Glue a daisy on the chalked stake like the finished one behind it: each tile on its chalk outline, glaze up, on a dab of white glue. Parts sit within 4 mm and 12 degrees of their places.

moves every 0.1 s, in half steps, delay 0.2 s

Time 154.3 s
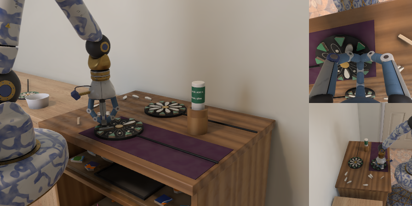C517 R457587486500600501484499599000t500493633i506504634m493503634e421460449

R500480500t500503498
R500464500t500496501i502501500m498502500
R500448500t500482505i516509504m484509504
R499428502t500473506i525514506m475515506
R499416502t500477504i523513505m478513505
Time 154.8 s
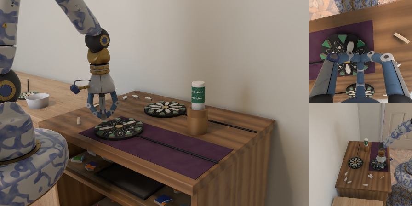C517 R457579486500600500484500599008t500487635i510506635m489506635e417458444

R500426500499498502500t500486501
R500440500
R502460501
R500478500
R500490500
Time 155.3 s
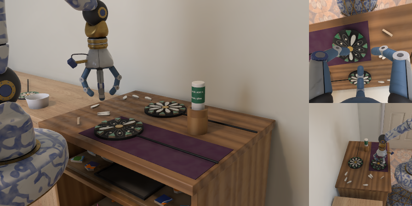C517 R457561486500600500483500599058t500463639i533519640m468519640e409456435

hold
hold
hold
R494504507500504500500t500504497i495498494m504498494
R484508512500510500500t500511494i491495493m509495493
R472516519498520499500t500511494i490494494m509495494
